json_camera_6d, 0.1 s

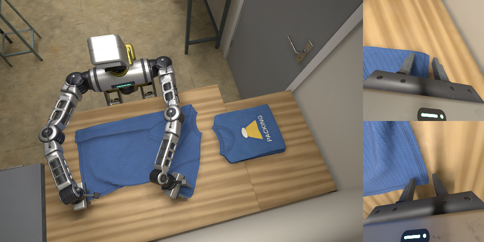R -452 366 1118, -4 35 94, 24 91 -33, 44. L 27 344 1137, 61 49 62, -36 87 -34, 46. Base. Camera 1223, 3 -38 -93
{"right": {"position": [-0.452, 0.366, 1.118], "rotation": [0.971, -0.209, 0.117, 0.237, 0.913, -0.333], "gripper": 0.044}, "left": {"position": [0.027, 0.344, 1.137], "rotation": [0.709, 0.016, -0.705, -0.355, 0.872, -0.338], "gripper": 0.046}, "base": [0.000, 0.000, 0.000]}

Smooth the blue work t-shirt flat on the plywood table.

{"right": {"position": [-0.452, 0.369, 1.125], "rotation": [0.971, -0.209, 0.117, 0.237, 0.913, -0.333], "gripper": 0.044}, "left": {"position": [0.027, 0.348, 1.145], "rotation": [0.709, 0.017, -0.705, -0.356, 0.871, -0.338], "gripper": 0.046}, "base": [0.000, 0.000, 0.000]}
